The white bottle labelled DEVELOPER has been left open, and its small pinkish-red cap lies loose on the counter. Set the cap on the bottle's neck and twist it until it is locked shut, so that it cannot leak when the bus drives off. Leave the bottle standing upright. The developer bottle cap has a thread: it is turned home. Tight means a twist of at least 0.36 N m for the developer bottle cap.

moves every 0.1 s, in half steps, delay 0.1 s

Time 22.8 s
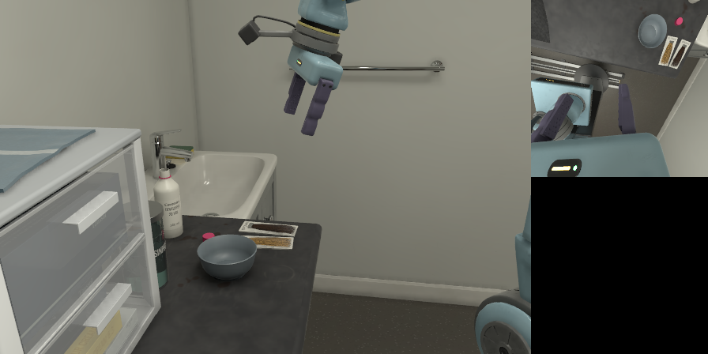C521 R508541423469595505474486596072e575490357

hold
B500496498
B500487491
B499475483
B498463475
B499452469
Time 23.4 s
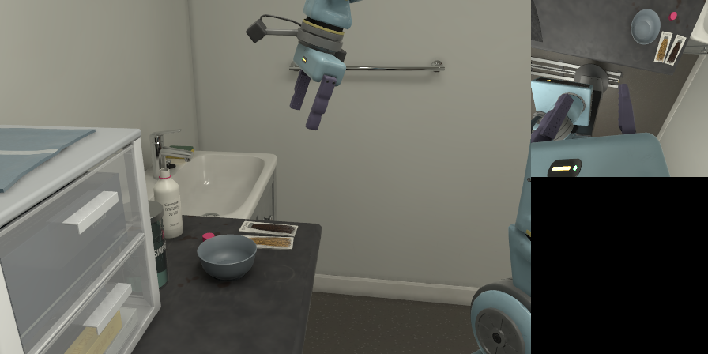C521 R513541436469595507479486597072e577490367

B501444463
B503441461
B504439460
B505441460
B507445462
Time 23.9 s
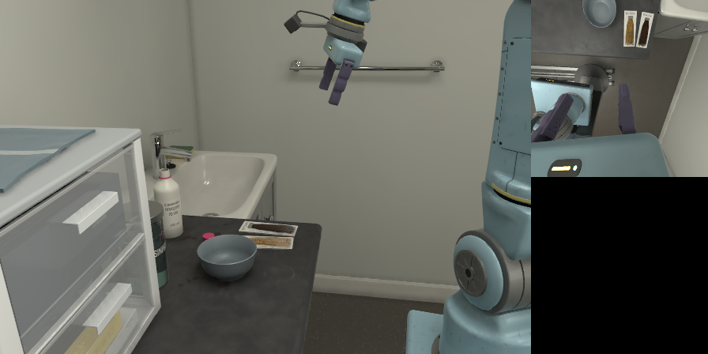C521 R528541474470595511492486599072e582490394

B508454468
B506467474
B502487481
B500500490
hold
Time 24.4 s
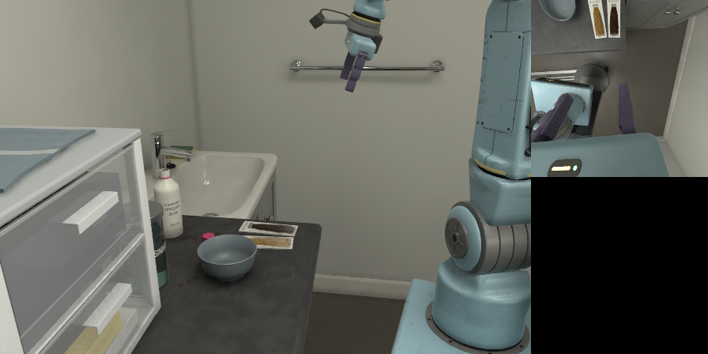C521 R540541498471595514502486599072e587490417

hold
hold
hold
hold
hold
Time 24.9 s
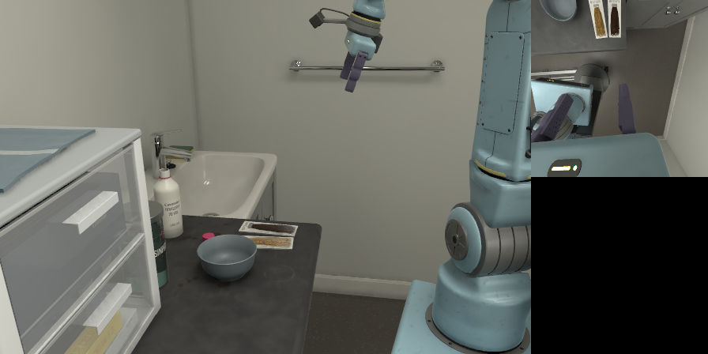C521 R540541498472595514502486599072e587490417

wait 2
R500492500e500492500
R500476500e500476500
R500460500e500462500
R500452500e500458500
R500452500e500458500
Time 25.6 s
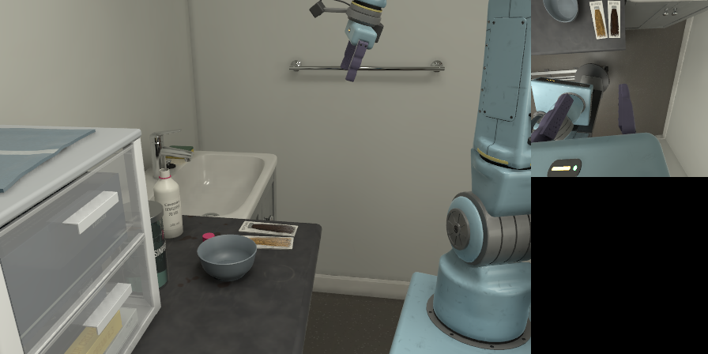C521 R540535498472595514502486599072e587485417

R500460500e500458500
R500474500e500462500
hold
hold
hold
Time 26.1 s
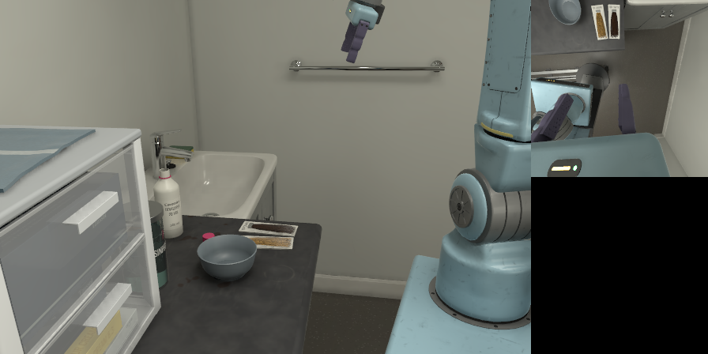C521 R540527498472595514502486599072e587476417

hold
hold
R492506498503490498500
R480516499508478497497
R466532498514460496500
R455542496521446491495
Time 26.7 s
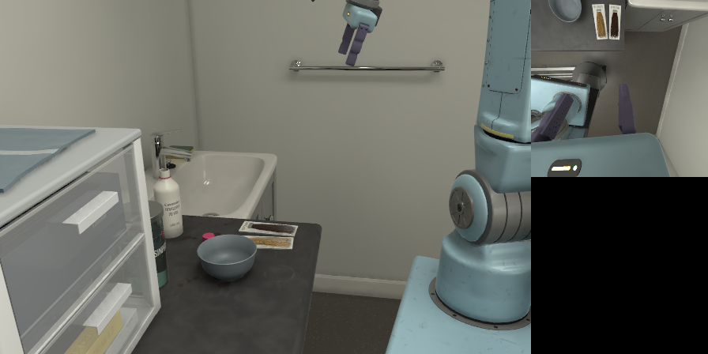C521 R538529498471595514494483598072e587476417

R445548495524438489500
R443552496524434489500
R440556496523432488500
R442554495523432488496
R441554493525432487500
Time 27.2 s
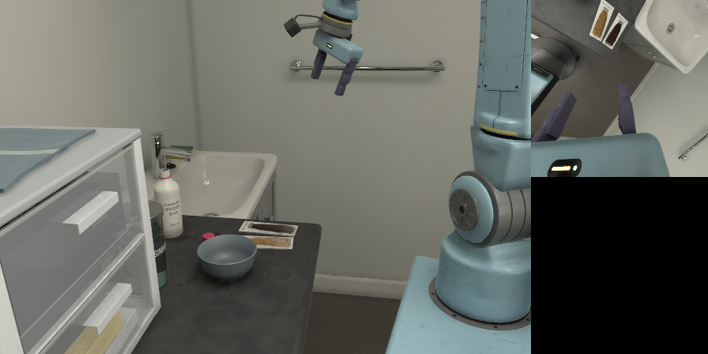C521 R524542497471594517440468573067e584476423

R442554495525434487497
R440556496525434487500
R442556495522434486500
R441560493522434486500
R439562494522434486496
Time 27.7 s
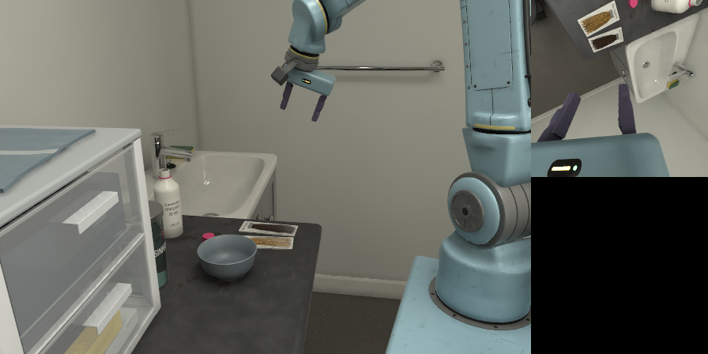C521 R506559495471594520405469507060e576479438

R439560494521434484500
R439562494522434483497e458524560
R439564494521436484500
R441566493518436484500
R438570492516436485500
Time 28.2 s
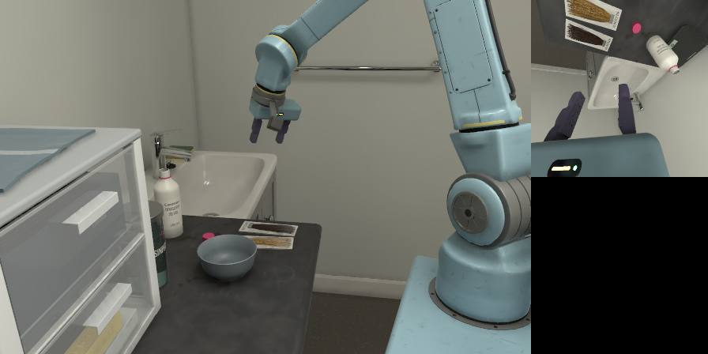C521 R491575494472594521415486450053e567484451

R439574494514438484495
R439578494511438484500
R439582494509438480500
R445584492505438478500
R451584491500440474497
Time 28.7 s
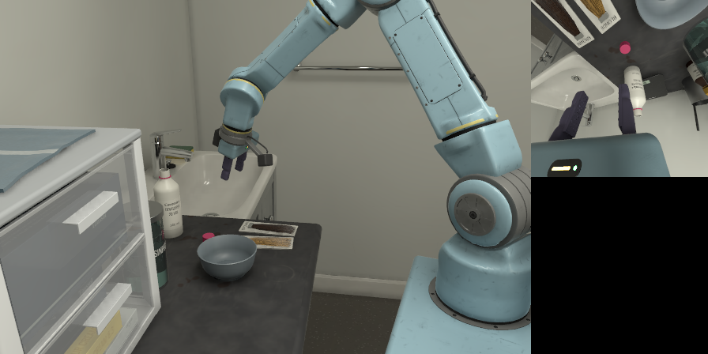C521 R474595492476596516458505409048e549497466

R462576493493446471500
R474566493489452472500
R488548496488466477500
R498528497491480482500
R502512499
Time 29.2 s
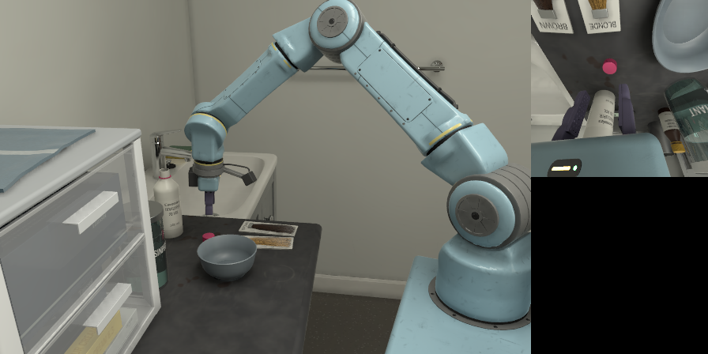C521 R465614490496600502505502400045e534517478

R500504500498498497500
hold
hold
R499512503
R498526504500500500497e496518512
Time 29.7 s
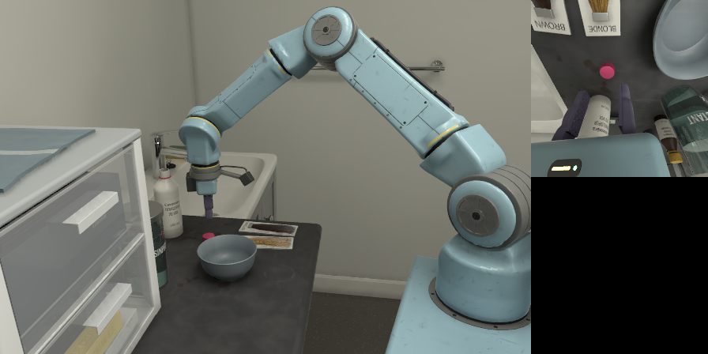C521 R465616490500600500509500400045e532520479

R494546506
R493558507500500500496
R494558506
R498550504
R499540503
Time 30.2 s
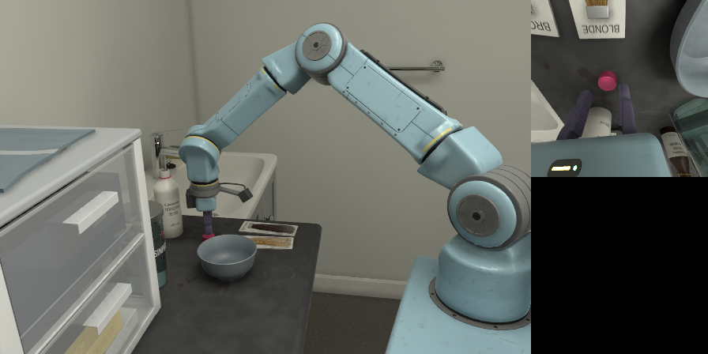C521 R464629491500600500509500400040e528529483

R498528501501500502460
hold
R500504500
hold
R500498500
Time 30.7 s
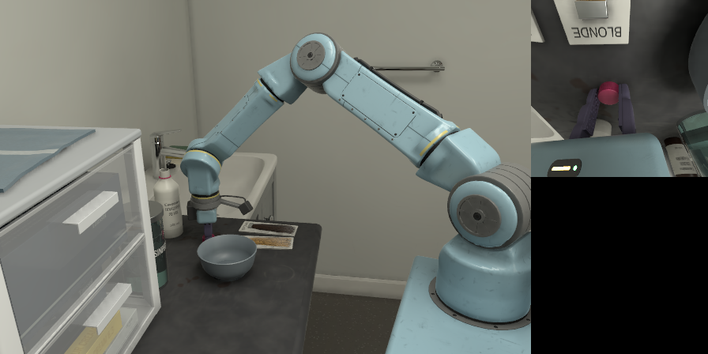C521 R464634491500600500509500400028e527531483

R500488500500498500500
R500474500500496500500
R498458501500492500500
R494444502500488500500
R492430505499482498500
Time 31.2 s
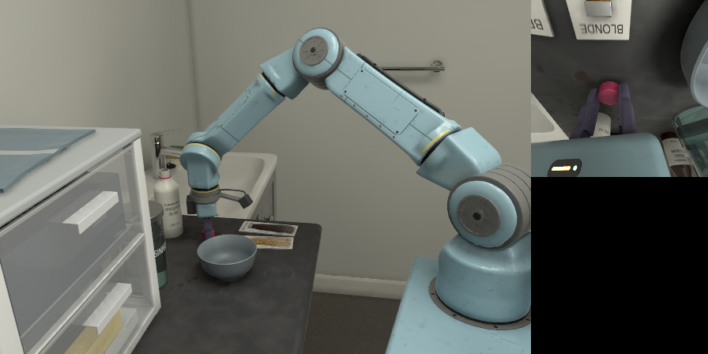C521 R464628492500600500513500401027e528528483

R488416508499478498500e520470494
R483408511500474500500e519472493
R478400514500472500500e514474489
R472402516500468500500
R467406519500466500500
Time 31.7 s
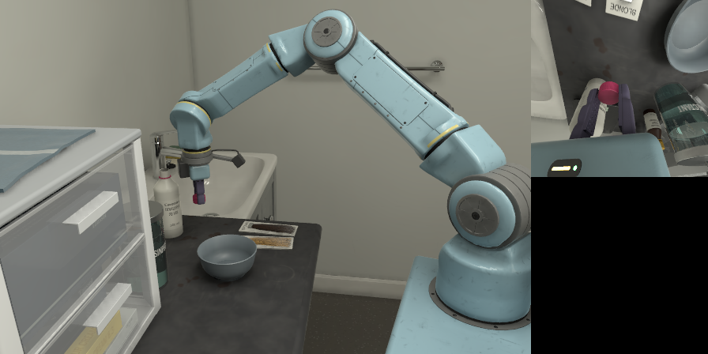C521 R459602494500600500537500407027e533519479

R456416524500460500500
R447430532500454500500
R442466535499454498500
R440498536500456500500
R455520526500466500500
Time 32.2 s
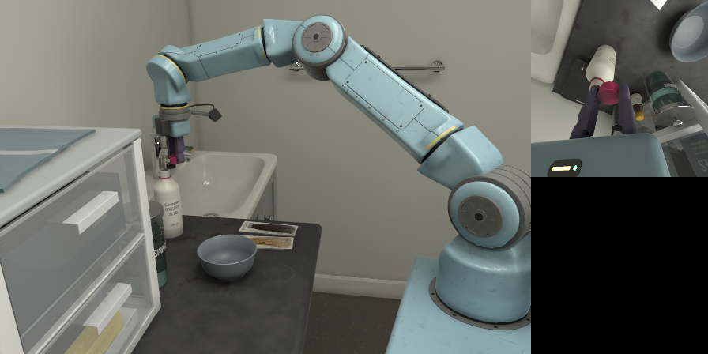C521 R446585502500600499570500428027e521529476

R476524515502476499500
R492514505
R497506499500496500500
hold
hold
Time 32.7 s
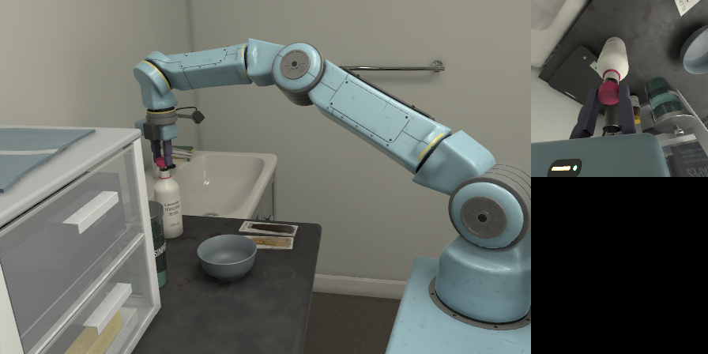C521 R441589504500600500580500439027e517535476

R500504500
R500506500
R501508502
R500510500
R500514500
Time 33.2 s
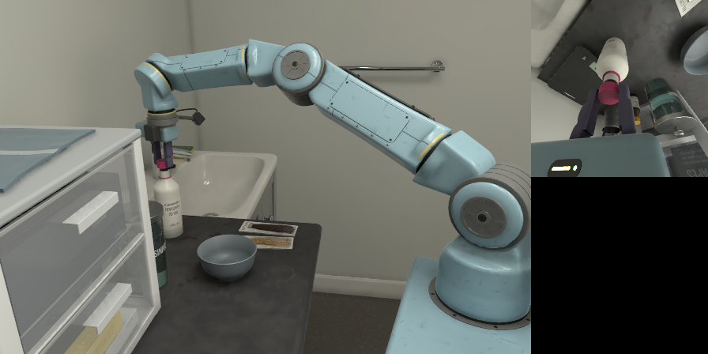C521 R441590505500600500580500439027e517535476

R500516500
R500516500
R500516500
R499518498500506500500
R497520499500514500500
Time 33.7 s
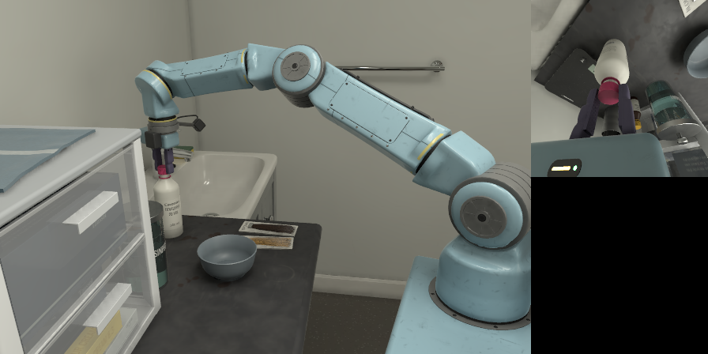C521 R441594505500600500580500439027e518536477

R494528499499530498500
R493534497498548497500
R491536497500568496500
R489536498501582497500e487522499
R487536499499590498500
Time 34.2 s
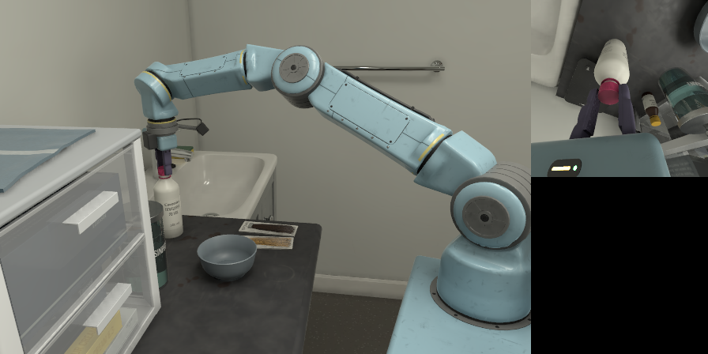C521 R441594504500600500553500415027e516537476

R487536501499590498500
R485536503498590497500
R486536504499590498500
R488536508499592498500
R489536509499590498500
